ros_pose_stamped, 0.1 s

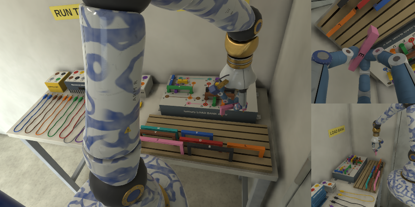R 389 -219 186, 3 -1 -100, 93 36 3, 4, tips 0 -15 145, 6 6 143, -4 6 144. Base. Camera -96 -185 645, 68 31 -67, 27 -95 -17
pose: {position: {x: 0.3892, y: -0.2191, z: 0.1863}, orientation: {x: 0.565, y: 0.825, z: 0.005, w: 0.016}}
gripper: {position: 0.0041}
thumb: {thumb_x: 0.0000, thumb_y: -0.0153, thumb_z: 0.1450}
index: {index_x: 0.0055, index_y: 0.0057, index_z: 0.1428}
middle: {middle_x: -0.0037, middle_y: 0.0057, middle_z: 0.1442}
base: {forward: 0.0000, left: 0.0000, turn_left: 0.000}

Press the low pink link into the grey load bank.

pose: {position: {x: 0.4454, y: -0.1755, z: 0.1911}, orientation: {x: 0.468, y: 0.884, z: 0.006, w: 0.011}}
gripper: {position: 0.0457}
thumb: {thumb_x: 0.0000, thumb_y: 0.0216, thumb_z: 0.1163}
index: {index_x: -0.0299, index_y: -0.0168, index_z: 0.1012}
middle: {middle_x: 0.0322, middle_y: -0.0184, middle_z: 0.0982}
base: {forward: -0.0001, left: 0.0001, turn_left: 0.000}
